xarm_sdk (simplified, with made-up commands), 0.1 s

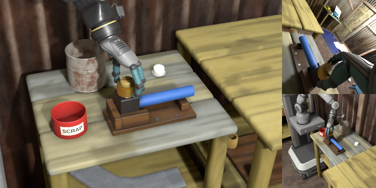R 471 59 101, 0 1 -100, 40 -92 -1, 56, tips 13 5 104, 18 74 105, 3 73 105. Base. Camera 214 -709 666, 29 76 -59, 94 -35 1
arm.set_servo_cartesian([470.7, 58.6, 100.7, -179.5, -0.2, 23.3])
arm.set_gripper_position(591)
arm.move_thumb(12.8, 4.7, 104.4)
arm.move_index(17.7, 73.6, 105.4)
arm.move_middle(3.1, 73.2, 105.2)
base.move(0.0, 0.0, 0.0)

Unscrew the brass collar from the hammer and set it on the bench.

arm.set_servo_cartesian([469.3, 58.4, 100.1, -180.2, 0.1, -13.2])
arm.set_gripper_position(589)
arm.move_thumb(12.9, 4.9, 104.4)
arm.move_middle(3.1, 73.0, 105.2)
base.move(-0.1, 0.1, 0.0)
